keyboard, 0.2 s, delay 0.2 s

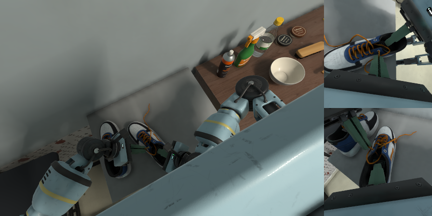R -78 657 41, -65 71 27, 39 0 92, 0. L -155 642 50, 61 79 3, 29 -19 -94, 3. Base. Camera 744, -11 94 33, 99 11 0

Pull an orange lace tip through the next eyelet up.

L> z3
